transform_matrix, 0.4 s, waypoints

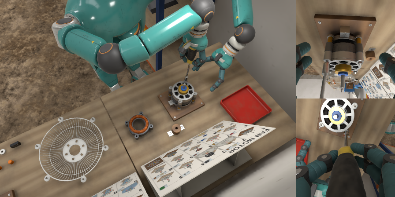R 480 56 250, 0 0 -100, -99 -13 0, 15, tips 0 -17 145, 12 15 145, -12 16 146. L 534 111 126, -12 -56 -82, 97 -23 1, 105, tips 0 61 146, 12 -60 147, -12 -61 147. Base. Camera 777 -405 930, -37 29 -88, 66 75 -3
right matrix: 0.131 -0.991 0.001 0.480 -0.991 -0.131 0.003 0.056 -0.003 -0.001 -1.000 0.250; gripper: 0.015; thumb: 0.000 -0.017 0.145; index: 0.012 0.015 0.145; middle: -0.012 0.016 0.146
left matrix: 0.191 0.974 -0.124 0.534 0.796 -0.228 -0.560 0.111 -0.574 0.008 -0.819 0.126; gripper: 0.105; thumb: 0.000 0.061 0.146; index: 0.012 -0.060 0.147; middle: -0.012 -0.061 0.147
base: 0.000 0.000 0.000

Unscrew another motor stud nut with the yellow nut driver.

right matrix: 0.008 -1.000 0.001 0.481 -1.000 -0.008 0.004 0.055 -0.004 -0.001 -1.000 0.260; gripper: 0.001; thumb: 0.000 0.005 0.135; index: 0.012 -0.006 0.136; middle: -0.012 -0.003 0.138
left matrix: 0.188 0.975 -0.121 0.533 0.796 -0.223 -0.562 0.112 -0.575 0.009 -0.818 0.125; thumb: 0.000 0.063 0.146; index: 0.012 -0.061 0.146; middle: -0.012 -0.061 0.146
base: -0.001 0.000 0.000
